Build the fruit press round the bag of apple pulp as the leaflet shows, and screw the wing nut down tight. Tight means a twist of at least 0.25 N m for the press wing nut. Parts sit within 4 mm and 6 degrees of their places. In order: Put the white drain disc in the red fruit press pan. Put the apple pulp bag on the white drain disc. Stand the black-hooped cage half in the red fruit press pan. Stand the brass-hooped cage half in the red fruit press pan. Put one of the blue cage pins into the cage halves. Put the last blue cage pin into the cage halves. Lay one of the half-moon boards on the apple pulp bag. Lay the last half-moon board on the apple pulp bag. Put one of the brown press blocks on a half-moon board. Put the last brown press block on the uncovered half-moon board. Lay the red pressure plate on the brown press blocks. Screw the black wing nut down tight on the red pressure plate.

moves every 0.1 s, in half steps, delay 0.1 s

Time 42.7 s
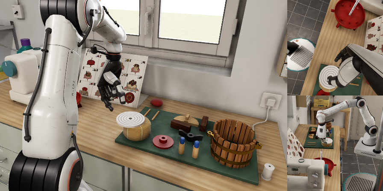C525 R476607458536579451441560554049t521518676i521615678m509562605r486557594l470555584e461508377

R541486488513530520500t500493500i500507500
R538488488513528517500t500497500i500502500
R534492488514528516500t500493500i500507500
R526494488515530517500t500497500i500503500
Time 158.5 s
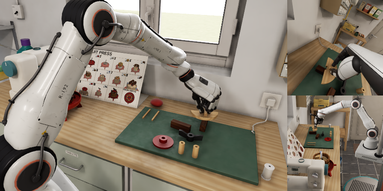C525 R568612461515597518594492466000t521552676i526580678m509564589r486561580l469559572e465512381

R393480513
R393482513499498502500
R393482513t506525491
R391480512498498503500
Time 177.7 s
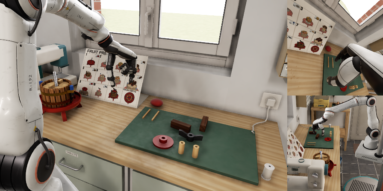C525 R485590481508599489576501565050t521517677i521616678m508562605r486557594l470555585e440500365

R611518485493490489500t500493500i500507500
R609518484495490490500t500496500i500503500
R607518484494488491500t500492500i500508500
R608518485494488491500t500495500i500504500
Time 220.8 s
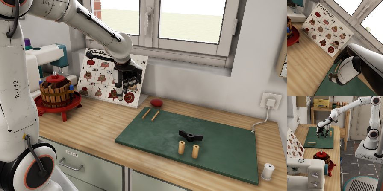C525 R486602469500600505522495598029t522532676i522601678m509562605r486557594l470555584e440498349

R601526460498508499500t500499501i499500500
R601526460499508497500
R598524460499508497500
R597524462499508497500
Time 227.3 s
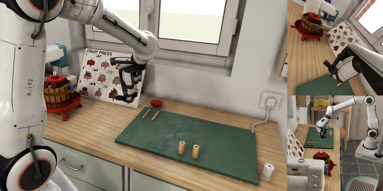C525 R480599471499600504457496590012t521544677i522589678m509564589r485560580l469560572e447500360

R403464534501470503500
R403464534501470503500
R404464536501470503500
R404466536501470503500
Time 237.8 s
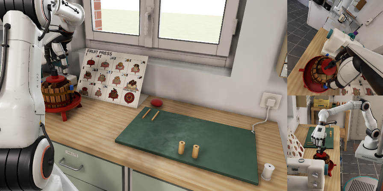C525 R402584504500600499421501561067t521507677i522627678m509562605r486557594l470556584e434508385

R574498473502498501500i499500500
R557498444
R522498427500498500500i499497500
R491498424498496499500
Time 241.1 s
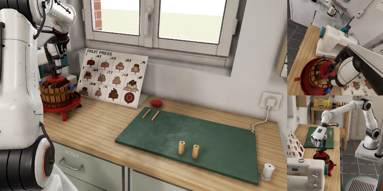C525 R394584505500600500443500582043t521523677i521611678m509562605r486557594l470556584e430506379

R500498496501538498500t500503500
R502496497501538498500t500503499i500494499m500500499r500500499
R502498497501538498500t501511498i501487498m500500496r500500496l500500497
R503498495501538498500t499500500i500499500m500500501r500500501l500500501
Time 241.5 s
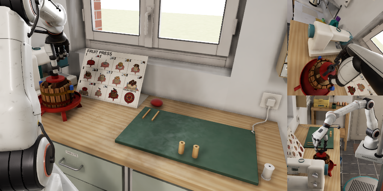C525 R394584505500600500469500595034t522528676i522604677m509562604r486557592l470556584e429504374

R501498494501538498500t499497501i499503501m500500502r500500502l500500501
R500498496501538498500i499506501
R498500496499538497500
R498500496499538497500i499502500
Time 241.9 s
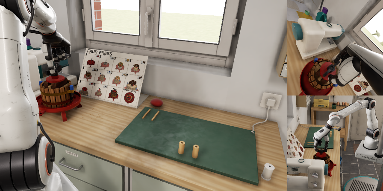C525 R394584504499600500498500600038t521526677i522608678m509562606r486557594l470556585e427503372

R499498497501538498500
R500498496501538498500
R499500497499536497500
R499500497498536499500i499500499
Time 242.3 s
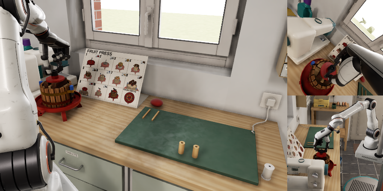C525 R393584504500600501526499597039t521525677i522610679m509562606r486557594l470556585e424504374

R501500498498538499500i499499499
R501500498499536497500
R502500497499532497500t502500500i498498500
R502498497498530499500t503501500
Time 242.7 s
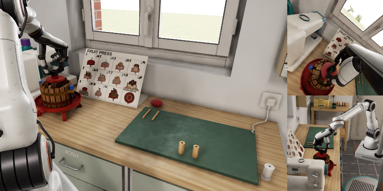C525 R393584504500600501550500587040t518525677i522609678m509562606r486557594l470556585e420506377

R502498497498530499500t505501500i498498500
R501500494499532497500i498497499
R501500494498532499500t506502499
R501500494498524499500t507502499
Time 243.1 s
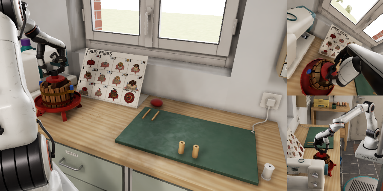C525 R393584504500600501567500574040t517524676i522609678m509562606r486557594l470556585e417509382

R503500495498516499500t507503500i498499500
R501498494500514500500t505506500i499496500m500500498r500500498l500500499
R502498497500498500500t505511499i499492499m500499495r500500496l501500496
Rt506513499i499489499r500500496l501501496
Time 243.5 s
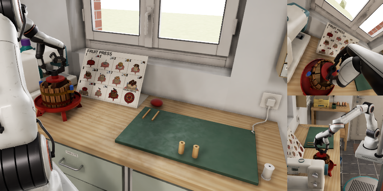C525 R393584504500600501570499572039t516526676i523609678m509562603r486557592l470556583e416509382

R502498497m500500495r500500496l501501496
Ri499489498m500500495r500500496l501501496
Ri499489498m500500496r500500496
Rt506503500i499493499m500500496r500501496l500501497
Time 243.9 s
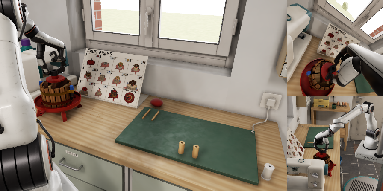C525 R393584504500600501569499573032t516530676i523606678m509561597r486557586l470557578e417509382

Rt506501501i499496500m500500496r499501496l500501497
Rt505500501i498497500m500501497r499501497
Rt505499501i498498500m500501500r499502499l501500500
Ri498499499m500501503r500501502l500499502
Rt505498500m500500505r500500504l500499503
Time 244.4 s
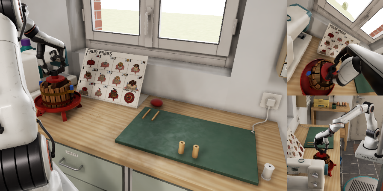C525 R393584504500600501569499572034t516529676i523606678m509562593r486559583l470558575e417509382

Ri498499500m500500505r500499504l501499504
Ri498500500m500500504r500499504l501499504
Rm500500503r500500503
Rt506498501m500500503r500500503l500500502
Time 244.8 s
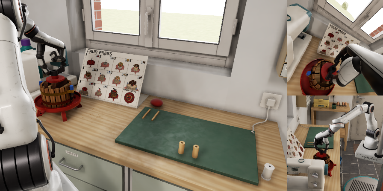C525 R393584504500600501569499572036t516528676i523607678m509562600r486558589l470556580e416509382

hold
Rm500500502l501500501
Rr500500501
Rl501500501
R500498496500498500500t505499500
R500498496500486500500m500500501
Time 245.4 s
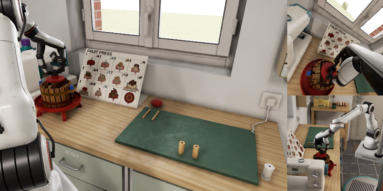C525 R393584504500600501569499573037t516527676i523607678m509562603r486558591l470556583e417509382

R500498496500474500500r500499501
R499498497502470501500
R499488497502474501500
R499462497500486500500t500499500i500501500m500500502r500500502l500499502
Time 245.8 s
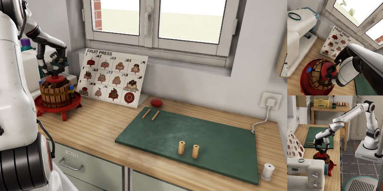C525 R393584504500600501554499584038t521526676i521607678m509562604r486557592l470556583e420506378

R501436491t500496500i500504500
R503418476
R508420453t500496500i500503500
R514444426t500492500i500507500
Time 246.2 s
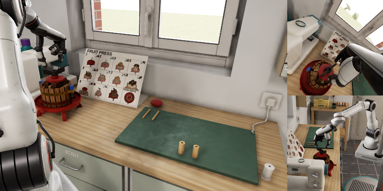C525 R393570501501600501551499586043t521523676i521611678m509562605r486557594l470555585e422503372

R515468405t500496500i500503500
R517478397t500493500i500507500
R519482398t500498500i500502500
R518486400t500493500i500507500
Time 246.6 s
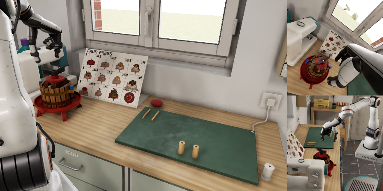C525 R397563481500600502551498586054t521515676i521618678m509562606r486557594l470555585e430498352

R517486409t500498500i500502500
R512490432t500493500i500507500
R507494455t500489500i500510500
R504498479t500485500i500515500
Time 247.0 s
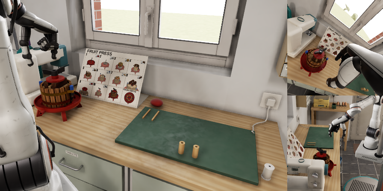C525 R399560463500600502551498586063t521509677i521624678m509562606r486557594l470555585e436497339

Rt500484500i500516500
Rt501485499i501512499
Rt501489499i501509498
hold
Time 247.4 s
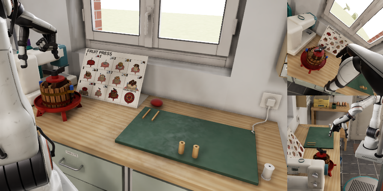C525 R399560462501600501551499586094t521488676i522643678m509562606r486557594l470555585e436497339

hold
R503500499
hold
hold
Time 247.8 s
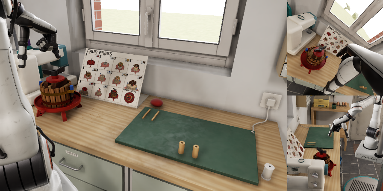C525 R400560462501600501551499586100t522484675i522648676m509562606r486557594l470555585e436497340

hold
hold
hold
hold
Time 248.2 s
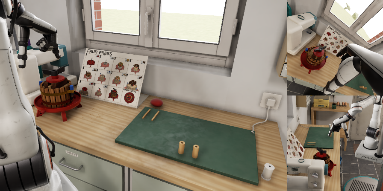C525 R400560462501600501551499586100t521484675i522648676m509562606r486557594l470555585e436497340

hold
hold
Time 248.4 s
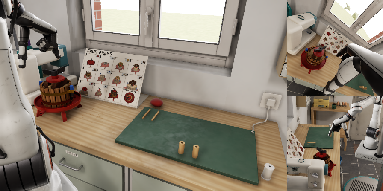C525 R400560462501600501551499586100t521484675i522648676m509562606r486557594l470555585e436497340

hold
hold
hold
hold
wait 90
done
